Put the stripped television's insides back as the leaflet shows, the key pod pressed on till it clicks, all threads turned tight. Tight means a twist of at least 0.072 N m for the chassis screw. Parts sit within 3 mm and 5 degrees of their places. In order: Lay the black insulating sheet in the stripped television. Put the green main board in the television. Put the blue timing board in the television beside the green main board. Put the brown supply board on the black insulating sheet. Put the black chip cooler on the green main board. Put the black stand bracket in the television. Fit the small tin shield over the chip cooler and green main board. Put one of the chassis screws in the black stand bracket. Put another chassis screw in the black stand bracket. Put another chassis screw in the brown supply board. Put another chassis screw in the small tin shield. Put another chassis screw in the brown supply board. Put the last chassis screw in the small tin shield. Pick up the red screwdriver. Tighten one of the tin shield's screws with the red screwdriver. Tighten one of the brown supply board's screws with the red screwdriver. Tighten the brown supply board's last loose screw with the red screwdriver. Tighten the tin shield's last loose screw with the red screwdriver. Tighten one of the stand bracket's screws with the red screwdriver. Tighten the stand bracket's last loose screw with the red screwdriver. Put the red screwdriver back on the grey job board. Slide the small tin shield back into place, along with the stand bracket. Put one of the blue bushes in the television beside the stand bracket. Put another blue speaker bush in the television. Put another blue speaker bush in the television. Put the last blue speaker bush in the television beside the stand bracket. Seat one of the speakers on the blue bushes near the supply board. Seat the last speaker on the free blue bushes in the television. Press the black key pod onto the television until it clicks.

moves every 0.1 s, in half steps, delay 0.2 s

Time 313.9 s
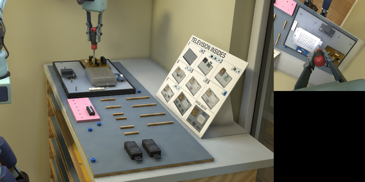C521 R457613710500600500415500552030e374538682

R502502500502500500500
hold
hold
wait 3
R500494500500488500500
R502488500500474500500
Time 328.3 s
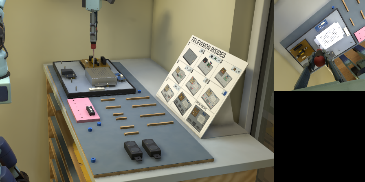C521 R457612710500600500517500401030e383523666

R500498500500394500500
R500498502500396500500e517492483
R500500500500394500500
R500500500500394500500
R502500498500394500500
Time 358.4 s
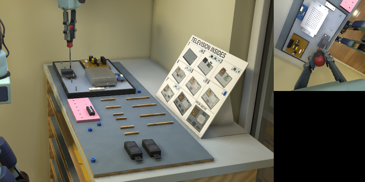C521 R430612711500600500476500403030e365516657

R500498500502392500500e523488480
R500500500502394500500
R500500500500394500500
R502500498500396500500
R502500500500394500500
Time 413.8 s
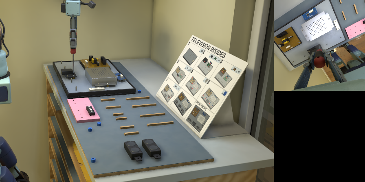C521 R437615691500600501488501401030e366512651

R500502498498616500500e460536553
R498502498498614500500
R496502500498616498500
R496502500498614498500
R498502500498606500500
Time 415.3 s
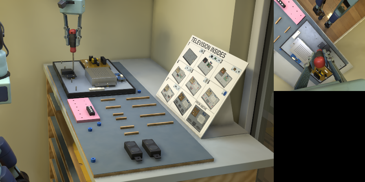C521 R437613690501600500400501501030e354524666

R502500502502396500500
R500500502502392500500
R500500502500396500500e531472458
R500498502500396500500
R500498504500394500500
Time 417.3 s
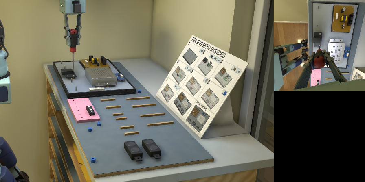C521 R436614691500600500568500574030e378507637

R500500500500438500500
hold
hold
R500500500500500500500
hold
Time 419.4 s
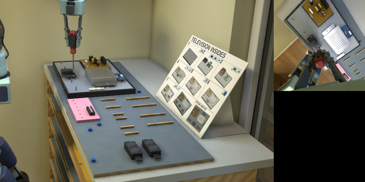C521 R437615692500600500598500480030e375508641

hold
R500502500500528500500
R500500500500556500500e489502509
R500500500500566500500
R500500502500566500500
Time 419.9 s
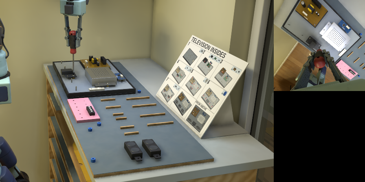C521 R437615691500600500591500460030e374509642

R500500500500566500500
R500500500500560500500e487504513
R500500500502536500500
R500500500500512500500
hold
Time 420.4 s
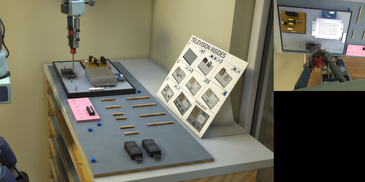C521 R437615691500600500558500418030e371510645

hold
R500502500502526500500
R500502500502554500500
R500502500500566500500e483508517
R500502500500566500500
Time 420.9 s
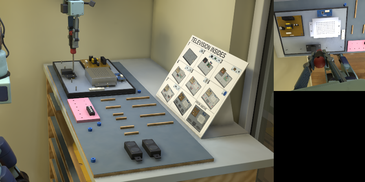C521 R437615691500600501539500408030e370510646

R500502500500566500500
R500502500500560500500e481510521
R500502500500538500500
hold
hold
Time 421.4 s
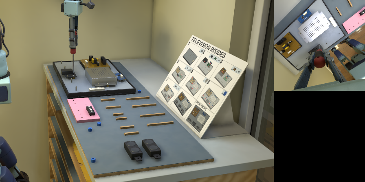C521 R437615691500600500486500401030e366512651

R500502500500526500500
R500502500500556500500
R500502500500566498500
R500502498500566498500e474518528
R500502498500566500500
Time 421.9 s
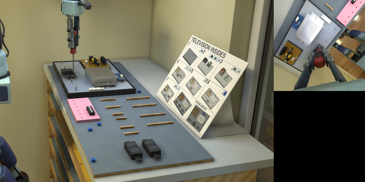C521 R437615691500600500455500411030e363514654

R500502500500560500500
R498502500498536498500
R498502500500514498500
R500502500500502500500
R502502500
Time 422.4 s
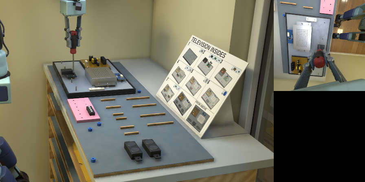C521 R437615691501600501422501437030e359518659

hold
R500502498500504500500
R500502498500528500500
R500502498500552500500
R500502500498564500500e476530534
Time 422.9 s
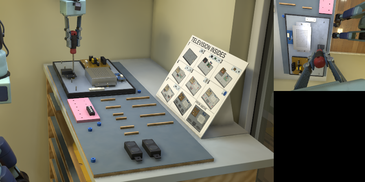C521 R437615691500600501417501444030e359518660

R498502500498566500500
R498502500498566500500
R498500500498562500500
R498500500498540500500
hold
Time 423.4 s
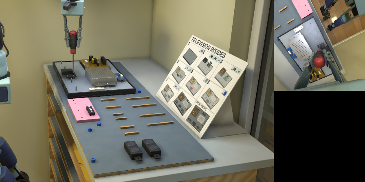C521 R437615691500600501400500501030e354525668

R500500498500502500500
hold
hold
R500492500498498500500
R500484500498488500500
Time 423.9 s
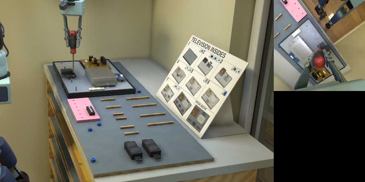C521 R437615690500600501400500507030e353526669

R500484498500452500500
R500492500500412500500
R500496500500394500500e527460454
R500498500500390502500
R500498500500390502500
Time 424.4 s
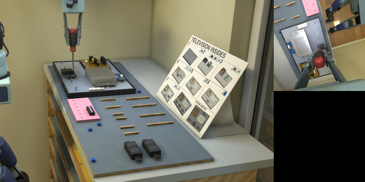C521 R437613690500600500412500452030e357519661

R500496500502392500500
R500496500502392500500e531474454
R498496500500390500500
R500496502500390500500
R500496500500392502500e526488472
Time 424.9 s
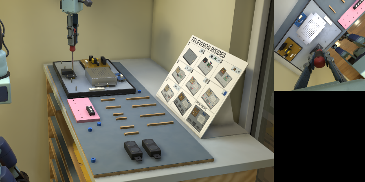C521 R436612690500600500498500400030e366511648

R500498500500392502500
R500498502500390500500
R500498500502392500500
R498498500500392500500e513494483
R498498500500392500500
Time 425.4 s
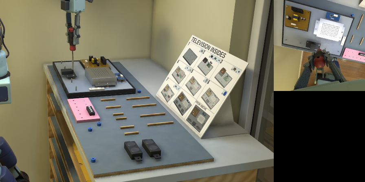C521 R437611691500600500585500448030e373508640

R498498502500390500500
R500498500500390500500
R500500500500390500500e508498493
R498502502500392502500
R498502502500392502500
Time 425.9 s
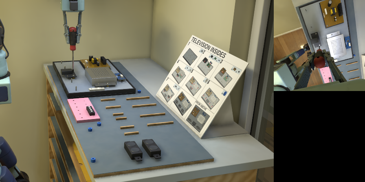C521 R436611691501600500588500548030e376507636

R502500500502390500500
R500502500502394500500
R498504500500412500500
R500504500500436500500
R500504500500466500500
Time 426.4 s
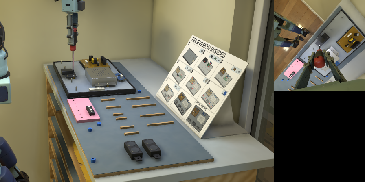C521 R436612691500600500510500599030e379506635

R500502500502490500500
hold
R500498500500500500500
hold
hold
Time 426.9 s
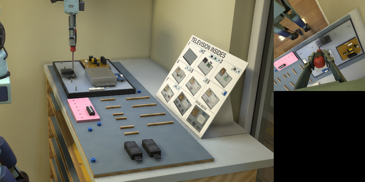C521 R436612691500600501494499600030e379506634

hold
hold
hold
R502502500
Re497502510
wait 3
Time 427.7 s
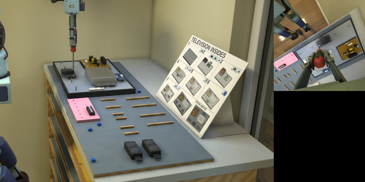C521 R436613691500600501494499600030e378507635

hold
R502504500
R502506500
R502508500
R500510500
R498512500
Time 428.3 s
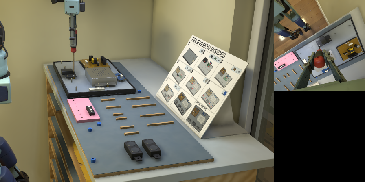C521 R437614691500600501494499600030e379507636

R500510500
R500500500
hold
hold
hold
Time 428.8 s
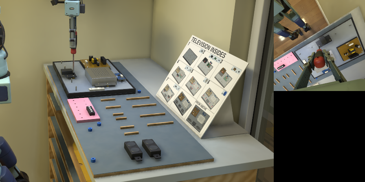C521 R437615691500600501494499600030e379507637

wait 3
R500502500
R498502500498504500500
R498504500498528500500
R500504500498552500500
R500504500500564500500
R500504500500568500500
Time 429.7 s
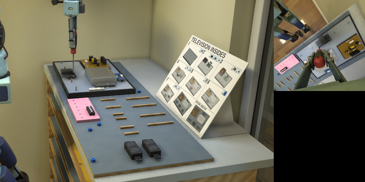C521 R436615691501600500514500599030e378507637

R500504500500568500500
R500504500500562500500
R500504500500540502500
hold
hold
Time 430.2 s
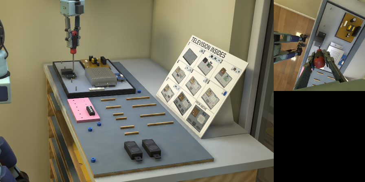C521 R436615691500600500562499579030e378507638

hold
R500494500
R500484498e494498498
R505474482500506500500
R509466463498510500500
R517466435494522500500
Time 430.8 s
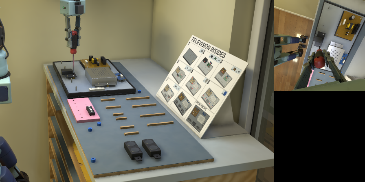C521 R437615691500600501563499578030e377507636

R522476414488538499500
R523482402484550499500
R525484404482558497500
R526484410484560497500
R526488408484562495500
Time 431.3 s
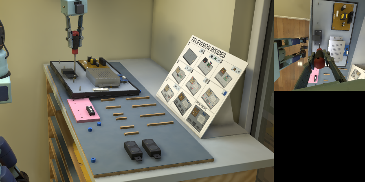C521 R442612674501600500583499556030e377504624

R523488404484562495500
R525486406485564493500
R524498416491560491500
R524502420493556490500
R522502420493556488500
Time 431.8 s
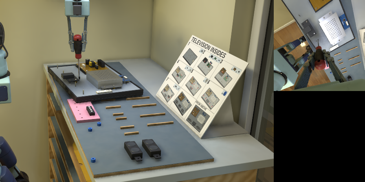C521 R448610650503599490600497503030e378503616

R522500418493556488500
R522502420495554488500
R524502420495556488500
R524500420495556486500
R522500420495554484500
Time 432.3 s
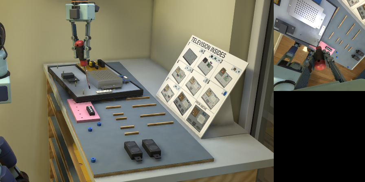C521 R455611628506598482586486452030e378503611

R522502418495554484500
R522502418495554484500
R522502420495556482500
R522502418497554480500
R522502420497552482500
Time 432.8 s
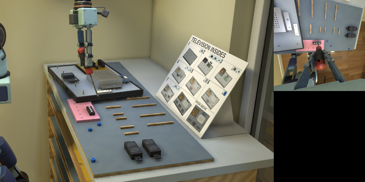C521 R461611605508596475547474416030e379503611

R524502420497554480500e521504543
R525504422496554478500
R524502420496552478500
R522502418498552478500
R524504418498552478500
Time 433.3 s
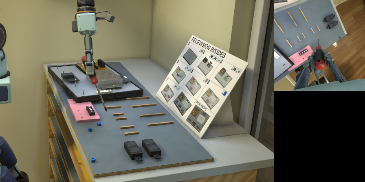C521 R467612583511594468494468405030e385505622

R524504418498552476500
R524504420498552474500
R522502420498550474500
R522504420498550474500
R522504418498552474500
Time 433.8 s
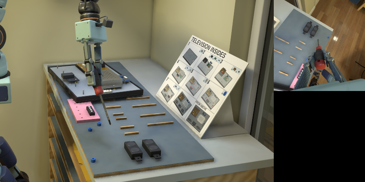C521 R473614560513591462443475422030e400510629

R522506420498550474500
R522514420498546472500
R521524424500542474500
R518542439501532480500
R513552459499520486500
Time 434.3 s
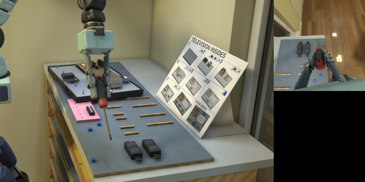C521 R479616538515588454410493457030e417518627

R507540481
R502524498500502498500
R500512502
R500508504
R497514508502498502500
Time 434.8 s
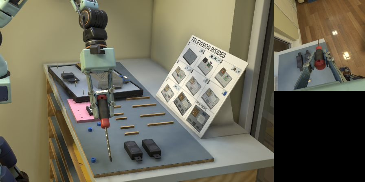C521 R482626530516586452405501470030e425522624

R495522512506498502500
R495522518510500503500
R494518523512500503500
R492520527514500505500
R490526529516500505500
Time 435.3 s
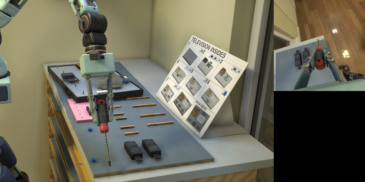C521 R481631533515589457405501470030e425522622

R492530529516500505500
R490540533523500506500
R492542529525498508500
R492542525525498506500e518514467
R493544521523500506500e522518466
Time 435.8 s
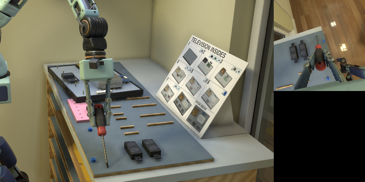C521 R478639540510595471404501471031e427523617

R495544518521500507500e521518462
R497542514521500507500e523520462
R497538508520500505500e524522464
R498536506518500505500e522522464
R500532504516500505500
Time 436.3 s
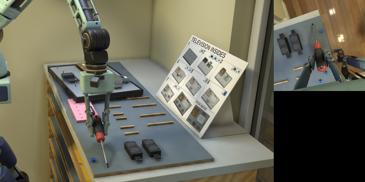C521 R477650546504599489404501471030e433528609

R500524502512500505500
R500518500508498503500
R498510500506498502500
hold
hold
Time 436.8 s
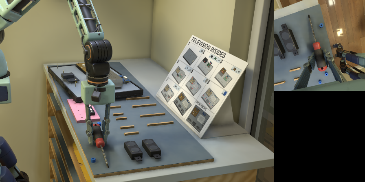C521 R476656546501600498405501470030e436531603

hold
R500504500502500502510
R500504500502500502509
hold
R500498498
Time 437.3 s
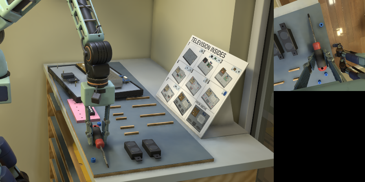C521 R476657547500600499405500470039e436532603

hold
hold
hold
R500498500
R500490500
R500478500
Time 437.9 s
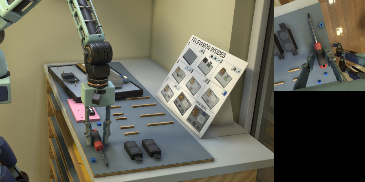C521 R476657546500600500405500470039e436532603

R500456500
R500436504500500500504
R499420520
R499422542500498500512
R499438572
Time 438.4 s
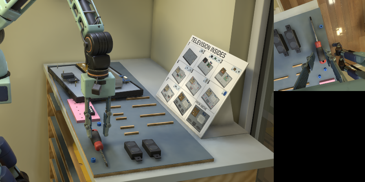C521 R476645547501600500405501470042e430525606

R497464598500498502511
R496486611500496502500
R496498611500496500511
R496500611500496500500
R496500611500496502511
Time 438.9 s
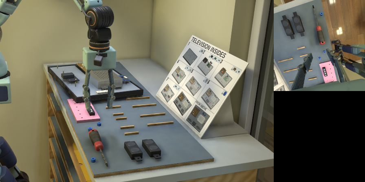C521 R476634571501600499405501467062e416516619

R496500613e467490544
R498500610500498500511
R496500611500496500500
R496500611502496500511
R496502613502496502500
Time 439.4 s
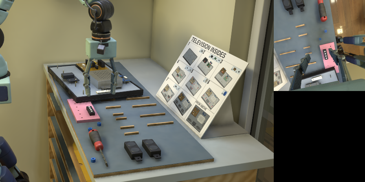C521 R475634602501600498406501465085e406513630

R498500612500496502511
R498500612500496500500
R496500613500498500511
R496500611502498500500
R496500611502496500514
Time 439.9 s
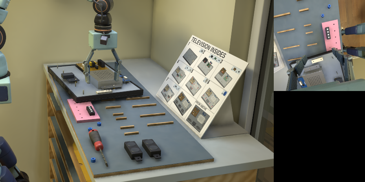C521 R474634633501600498408500462104e401513640

R498500612500496500500
R496504611500496500500
R497512604e496524550
R496520590502498500500
R498528560
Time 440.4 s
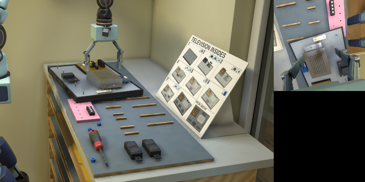C521 R472634664501600497409500459122e399518652

R500528528
R501518510
R500508502
hold
hold
